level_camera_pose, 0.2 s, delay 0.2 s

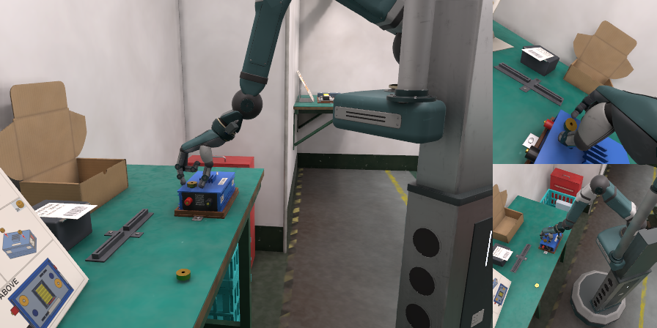R -140 294 946, -13 98 -18, -96 -9 25, 21, tips 18 21 125, 16 70 125, 6 43 74. Base. Camera 376, 0 26 97, 100 1 0
R465574486487598482404491525021t500500500i500500500m500500500 B500500500

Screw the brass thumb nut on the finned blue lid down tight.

R465574487488599511402489483018t495503500
